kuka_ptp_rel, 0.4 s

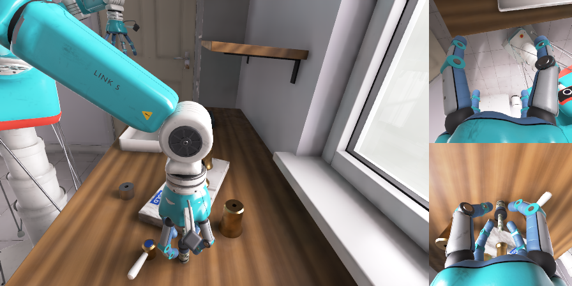R joints 87 117 -129 77 122 -56 -143, 200 -756 54, 0 -1 -100, -25 97 -1, 39, tips 0 -26 123, 26 0 123, 0 26 123, -27 0 123. L joints 108 42 -70 95 -68 98 -11, 412 74 299, 0 0 -100, 0 -100 0, 126, tips 0 73 123, 73 0 123, 0 -73 123, -73 0 123. Torso joints 403. Base. Camera 46 -966 379, 63 64 -44, 74 -67 9

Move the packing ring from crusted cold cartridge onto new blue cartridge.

R: PTP_REL {A1 -0.39, A2 -0.59, A3 -0.77, A4 -0.10, A5 0.87, A6 1.03, A7 -0.35}
R: GRIP(38.0)
R: SET_thumb({thumb_x 0.0, thumb_y 1.5, thumb_z 0.0})
R: SET_index({index_x -2.1, index_y 0.0, index_z 0.0})
R: SET_middle({middle_x 0.0, middle_y -2.1, middle_z 0.0})
R: SET_ring({ring_x 2.1, ring_y 0.0, ring_z 0.0})
